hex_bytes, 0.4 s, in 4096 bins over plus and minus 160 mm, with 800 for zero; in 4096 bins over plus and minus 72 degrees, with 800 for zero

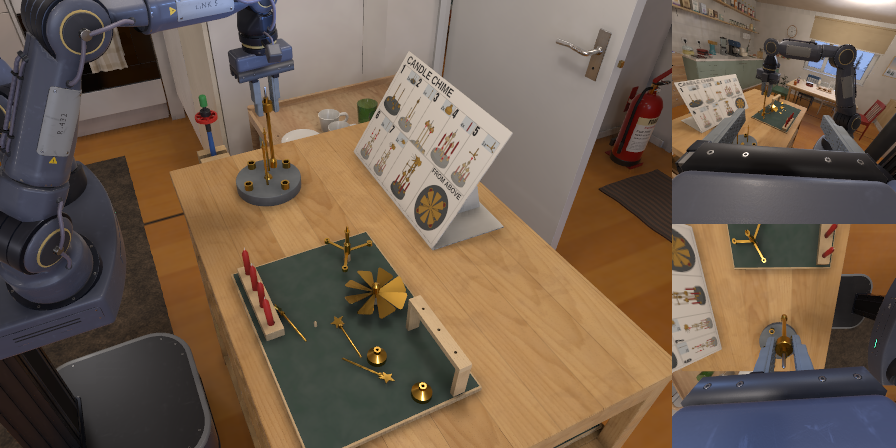R -144 522 939, 1 100 -1, -87 0 -49, 23. L -520 369 1197, 71 9 -69, -68 -13 -72, 110. Base. Camera 827, -1 66 75, 100 1 0

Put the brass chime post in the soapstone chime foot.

2CE69E77E7FA8063D2D057FB7FC7F98038017FD000800800800
